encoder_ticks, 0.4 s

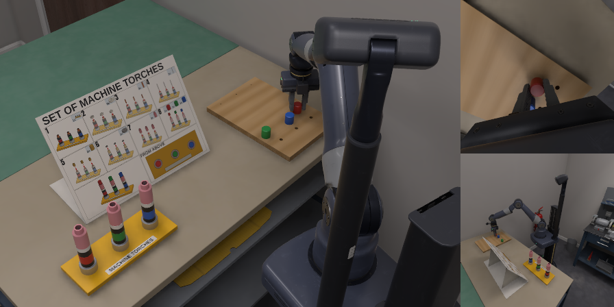R joints 27 53 62 0 65 0, 567 -256 45, 1 -1 -100, -46 -89 0, 27. Torso joints 520. Base. Camera -514 693 1147, 62 -40 -67, -54 -84 0
2353,2652,2750,2047,2784,2053,27,520,0,0,2048

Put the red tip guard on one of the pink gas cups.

2307,2549,2814,2047,2824,2070,0,520,0,0,2048
